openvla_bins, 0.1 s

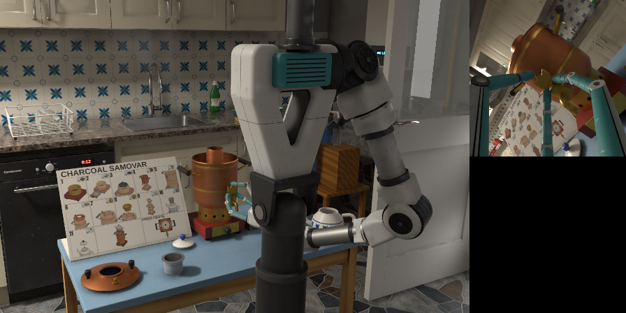R -6 125 1577, -52 -37 77, -6 92 40, 29, tips 0 -32 200, 14 7 201, -14 6 201. Base. Camera 698, 1 -97 -25

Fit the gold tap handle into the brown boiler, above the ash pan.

128 128 128 128 128 128 52 128 127 128 129 129 128 127 128 128 128 128 128
